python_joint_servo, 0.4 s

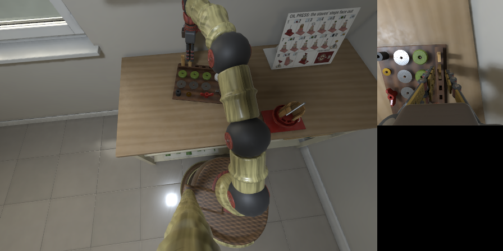R joints -27 46 12 51 1 71 -70, 729 361 107, 0 1 -100, 99 13 0, 28. Torso joints 174. Base. Camera 34 209 778, 35 8 -93, 23 -97 0
arm.servo_j([-0.472, 0.808, 0.204, 0.884, 0.011, 1.238, -1.229])
arm.gripper.move(0.028)
torso.move(0.174)
base.move(0.000, 0.000, 0.000)

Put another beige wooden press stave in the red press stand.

arm.servo_j([-0.472, 0.810, 0.202, 0.882, 0.011, 1.240, -1.230])
arm.gripper.move(0.001)
